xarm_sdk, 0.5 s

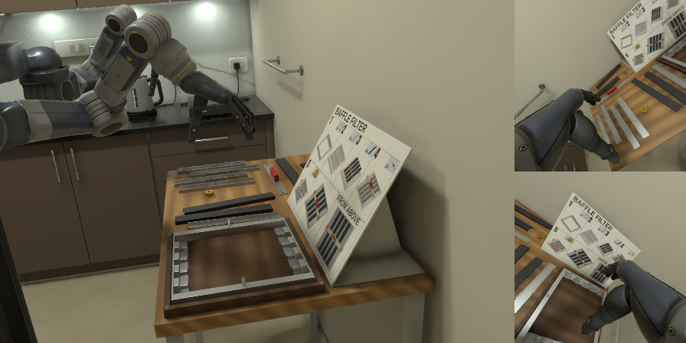R 535 -144 1137, 0 0 -100, 100 0 0, 96, tips 15 -12 123, 21 106 124, 4 106 125, -13 107 122, -28 104 102. L 399 292 1170, 0 0 -100, -100 0 0, 96, tips 15 12 123, 24 -105 124, 6 -106 125, -10 -40 66, -21 -39 60. Base. Camera 551 -1028 1370, 6 94 -34, 99 -9 -7
right.set_servo_cartesian([535.4, -144.2, 1137.3, -179.9, 0.1, 90.0])
right.set_gripper_position(850)
right.move_thumb(14.9, -12.0, 123.1)
right.move_index(21.1, 105.6, 124.2)
right.move_middle(3.9, 106.3, 125.3)
right.move_ring(-12.6, 106.7, 121.6)
right.move_little(-28.2, 104.3, 102.2)
left.set_servo_cartesian([398.8, 292.4, 1169.7, 179.8, -0.1, -90.0])
left.set_gripper_position(850)
left.move_thumb(15.1, 12.3, 123.0)
left.move_index(23.9, -105.4, 124.3)
left.move_middle(5.9, -106.2, 125.3)
left.move_ring(-10.2, -39.7, 66.0)
left.move_little(-21.4, -38.6, 60.4)
base.move(0.0, 0.0, 0.0)

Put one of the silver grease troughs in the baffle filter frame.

right.set_servo_cartesian([534.9, -144.0, 1137.3, -179.9, 0.1, 90.0])
left.set_servo_cartesian([398.7, 292.7, 1169.7, 179.8, -0.1, -90.0])
left.move_thumb(15.1, 12.0, 123.1)
left.move_index(23.5, -105.5, 124.3)
left.move_middle(5.5, -106.2, 125.3)
left.move_ring(-10.2, -40.2, 66.1)
left.move_little(-21.1, -38.6, 60.7)
base.move(108.6, -65.0, 3.4)
